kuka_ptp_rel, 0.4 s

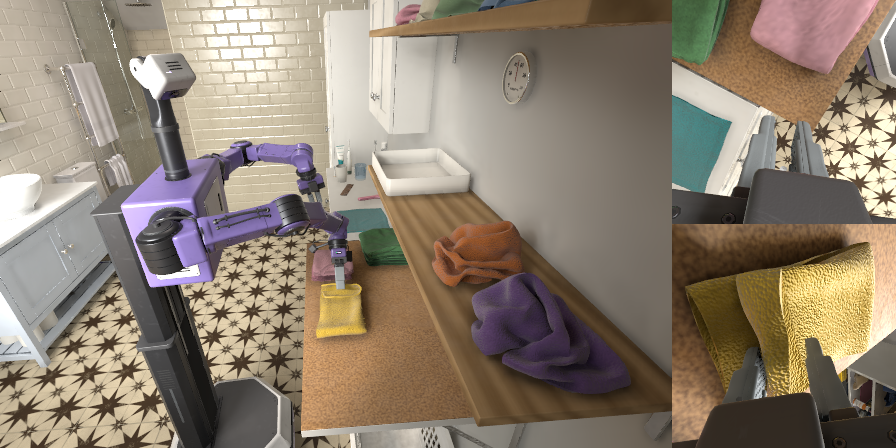R joints 95 -17 47 59 -36 -111 107, 483 -22 917, -4 -60 -80, -5 -80 60, 36. L joints 73 79 112 127 52 104 116, 440 286 1072, 20 -6 -98, -96 -19 -19, 17. Torso joints 838. Base. Camera 375 -940 1647, 10 88 -47, 99 -13 -3

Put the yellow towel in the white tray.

R: PTP_REL {A1 9.53, A2 10.93, A3 7.91, A4 14.83, A5 -2.26, A6 7.70, A7 -1.43}
L: PTP_REL {A1 0.27, A2 -0.15, A3 0.11, A4 -0.09, A5 0.01, A6 0.45, A7 -0.18}
SET_torso({t1 -2.1})
